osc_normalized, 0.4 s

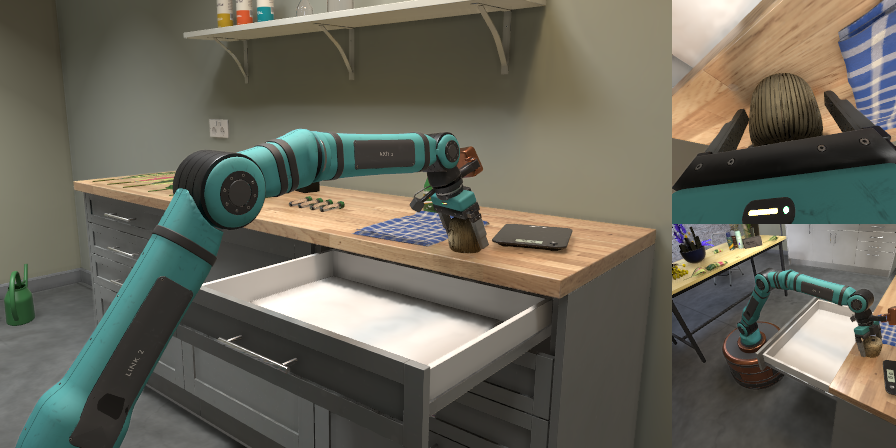R 786 680 181, 37 21 -91, -49 87 0, 106. Camera 543 -695 501, -4 98 -21, 100 4 -1

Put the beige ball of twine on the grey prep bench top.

[-0.056, -0.034, 0.139, -0.007, 0.002, 0.000, -0.93]
